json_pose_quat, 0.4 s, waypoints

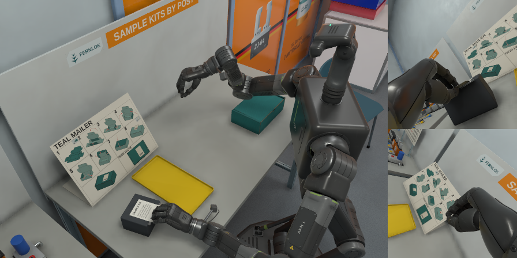R 497 -184 343, 36 7 -93, 91 20 37, 0, tips 15 43 124, 21 53 126, 4 50 125, -12 50 122, -28 53 109. L 556 210 82, 86 -21 -47, -45 11 -88, 0, tips 15 -41 124, 21 -53 125, 4 -53 126, -13 -52 122, -27 -50 110. Base. Camera 337 902 1125, 8 -74 -66, -100 -10 -2
{"right": {"position": [0.497, -0.184, 0.343], "rotation": [0.119, 0.615, 0.766, 0.143], "gripper": 0.000, "thumb": [0.015, 0.043, 0.124], "index": [0.021, 0.053, 0.126], "middle": [0.004, 0.050, 0.125], "ring": [-0.012, 0.050, 0.122], "little": [-0.028, 0.053, 0.109]}, "left": {"position": [0.556, 0.210, 0.082], "rotation": [0.318, -0.528, 0.675, -0.407], "gripper": 0.000, "thumb": [0.015, -0.041, 0.124], "index": [0.021, -0.053, 0.125], "middle": [0.004, -0.053, 0.126], "ring": [-0.013, -0.052, 0.122], "little": [-0.027, -0.050, 0.110]}, "base": [0.000, 0.000, 0.000]}

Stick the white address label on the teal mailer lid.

{"right": {"thumb": [0.015, 0.047, 0.122], "index": [0.022, 0.051, 0.125], "middle": [0.004, 0.049, 0.125]}, "left": {"position": [0.550, 0.212, 0.099], "rotation": [0.316, -0.524, 0.679, -0.405], "thumb": [0.016, -0.054, 0.119], "index": [0.020, -0.046, 0.122], "middle": [0.005, -0.047, 0.124], "ring": [-0.013, -0.049, 0.121]}}
